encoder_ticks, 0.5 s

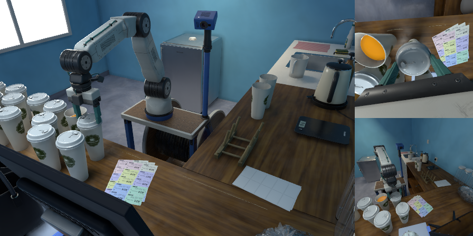R joints -10 20 81 0 79 0, 843 77 187, 1 0 -100, -17 99 0, 79. Camera 1416 824 689, -74 -45 -50, -51 86 -2
1935,2276,2967,2050,2943,2050,79

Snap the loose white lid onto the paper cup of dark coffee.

1935,2277,2953,2047,2961,2050,76
